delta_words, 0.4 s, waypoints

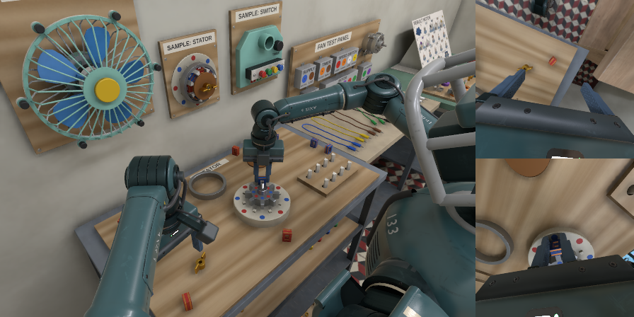R 64 579 696, 0 100 0, 100 0 -5, 21. L -123 485 334, 0 100 0, -64 0 -77, 110. Base. Camera 642, -1 59 81, 100 1 0

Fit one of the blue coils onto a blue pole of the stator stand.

R left 1 near 9 cw 1 close 21 L away 1 B499500500
